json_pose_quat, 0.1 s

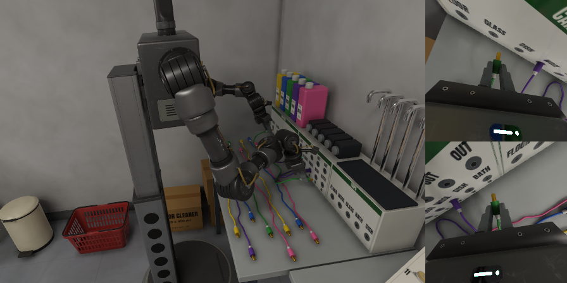R 537 -162 85, 42 -8 -90, -35 -94 -7, 16. L 578 327 86, 42 2 -91, 20 -98 7, 16. Base. Camera 16 -959 745, 15 87 -46, 98 -20 -6
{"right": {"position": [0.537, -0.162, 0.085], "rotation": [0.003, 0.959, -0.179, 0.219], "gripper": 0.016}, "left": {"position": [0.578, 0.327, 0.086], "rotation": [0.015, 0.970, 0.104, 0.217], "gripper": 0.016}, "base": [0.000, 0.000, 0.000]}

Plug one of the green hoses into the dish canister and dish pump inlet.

{"right": {"position": [0.553, -0.132, 0.073], "rotation": [0.006, 0.973, -0.081, 0.215], "gripper": 0.000}, "left": {"position": [0.584, 0.299, 0.074], "rotation": [0.009, 0.976, 0.009, 0.216], "gripper": 0.000}}
